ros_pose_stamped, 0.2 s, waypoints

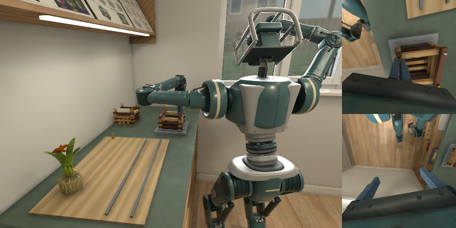R 302 -183 457, 0 0 -100, 0 100 0, 110. L 377 310 149, 1 0 -100, 62 79 1, 5. Base. Camera -757 493 550, 94 -10 -34, -12 -99 -2
right_pose: {position: {x: 0.3022, y: -0.1828, z: 0.4574}, orientation: {x: 0.000, y: -1.000, z: 0.000, w: 0.000}}
right_gripper: {position: 0.1100}
left_pose: {position: {x: 0.3768, y: 0.3097, z: 0.1492}, orientation: {x: 0.327, y: 0.945, z: 0.002, w: 0.005}}
left_gripper: {position: 0.0047}
base: {forward: 0.0000, left: 0.0000, turn_left: 0.000}

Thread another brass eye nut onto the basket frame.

right_pose: {position: {x: 0.3017, y: -0.1826, z: 0.4575}, orientation: {x: 0.000, y: -1.000, z: 0.000, w: 0.000}}
left_pose: {position: {x: 0.3761, y: 0.3103, z: 0.1499}, orientation: {x: 0.276, y: 0.961, z: 0.004, w: 0.002}}
left_gripper: {position: 0.0000}
base: {forward: 0.0001, left: 0.0000, turn_left: 0.000}
